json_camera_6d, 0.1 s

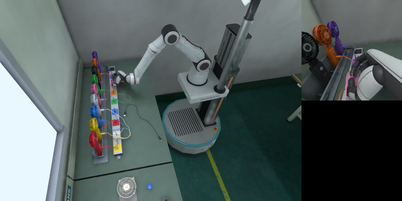R -332 -151 1550, -73 48 49, -7 -76 64, 0, tips 24 52 154, 29 83 156, 9 64 89, -15 61 79, -31 59 72. Base. Camera 1137, -1 -64 -77
{"arm": {"position": [-0.332, -0.151, 1.550], "rotation": [-0.683, -0.432, -0.590, -0.072, -0.763, 0.642], "gripper": 0.000, "thumb": [0.024, 0.052, 0.154], "index": [0.029, 0.083, 0.156], "middle": [0.009, 0.064, 0.089], "ring": [-0.015, 0.061, 0.079], "little": [-0.031, 0.059, 0.072]}, "base": [0.000, 0.000, 0.000]}

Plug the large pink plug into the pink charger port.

{"arm": {"position": [-0.334, -0.148, 1.549], "rotation": [-0.683, -0.431, -0.589, -0.072, -0.763, 0.642], "gripper": 0.000, "thumb": [0.026, 0.067, 0.146], "index": [0.029, 0.067, 0.148], "middle": [0.009, 0.065, 0.089], "ring": [-0.015, 0.061, 0.079], "little": [-0.030, 0.059, 0.073]}, "base": [0.000, 0.000, 0.000]}
